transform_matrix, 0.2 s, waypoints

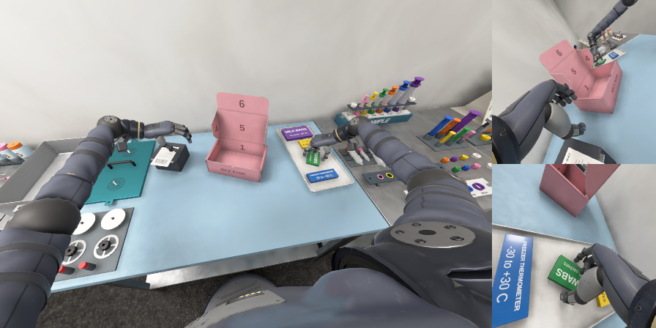R 521 -508 880, 1 0 -100, 62 79 0, 48, tips 15 4 124, 15 90 125, 6 43 75, -10 40 66, -21 39 59. L 664 57 1003, -1 -46 -89, -8 89 -46, 53, tips 15 -13 124, 21 -81 125, 4 -81 125, -12 -81 121, -28 -83 109. Base. Head -19 50. Camera 123 -26 1453, 61 -21 -76, -33 -94 0
right matrix: -0.786 0.618 0.006 0.521 0.618 0.786 -0.002 -0.508 -0.006 0.002 -1.000 0.880; gripper: 0.048; thumb: 0.015 0.004 0.124; index: 0.015 0.090 0.125; middle: 0.006 0.043 0.075; ring: -0.010 0.040 0.066; little: -0.021 0.039 0.059
left matrix: -0.997 -0.082 -0.010 0.664 -0.068 0.887 -0.457 0.057 0.046 -0.455 -0.889 1.003; gripper: 0.053; thumb: 0.015 -0.013 0.124; index: 0.021 -0.081 0.125; middle: 0.004 -0.081 0.125; ring: -0.012 -0.081 0.121; little: -0.028 -0.083 0.109
base: 0.000 0.000 0.000
head: -0.335 0.866

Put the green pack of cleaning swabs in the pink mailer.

right matrix: -0.787 0.617 0.006 0.521 0.617 0.787 -0.001 -0.508 -0.005 0.003 -1.000 0.880; gripper: 0.046; thumb: 0.015 0.006 0.124; index: 0.015 0.088 0.125; middle: 0.006 0.044 0.074; ring: -0.010 0.041 0.067; little: -0.022 0.039 0.059
left gripper: 0.052; thumb: 0.014 -0.014 0.124
head: -0.333 0.866
